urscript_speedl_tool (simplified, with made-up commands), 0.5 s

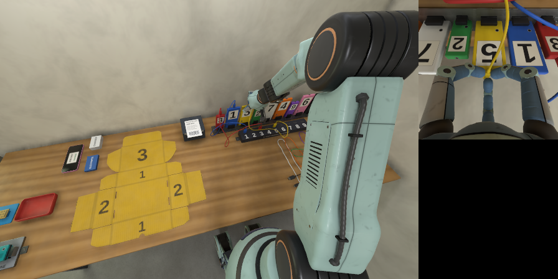R 208 570 617, -13 82 55, -94 -28 20, 11, tips 0 -15 133, 10 8 132, -12 7 130. Base. Camera 1509, 0 81 58, 100 0 0

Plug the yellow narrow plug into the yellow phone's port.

speedl(in_tool([0.003, -0.004, 0.005, 0.23, -0.07, -0.08]), a=5)
rq_move(224)
set_thumb([0.000, -0.009, 0.000])
set_index([0.008, 0.008, 0.002])
set_middle([-0.005, 0.004, -0.001])
set_base([0.000, 0.000, 0.000])
